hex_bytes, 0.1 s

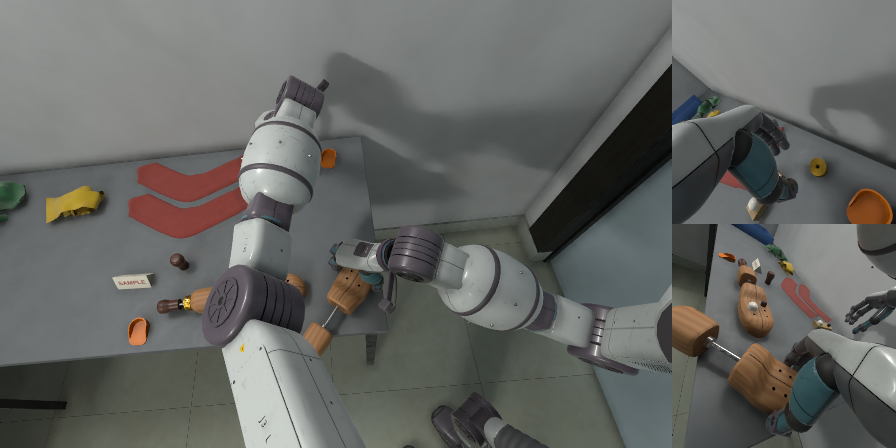R -13 785 294, 0 100 0, -84 0 55, 77, tips 21 7 153, 29 105 154, 5 103 154. L -205 720 646, 3 100 1, 90 -2 -45, 52, tips 21 -22 153, 33 -94 155, 9 -94 154. Base. Camera 813, -7 87 49, 100 8 0

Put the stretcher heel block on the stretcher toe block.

8008008008008008007AC80080080080080080080080080086280C8358077D87EB905800800800800800800800800800800800800
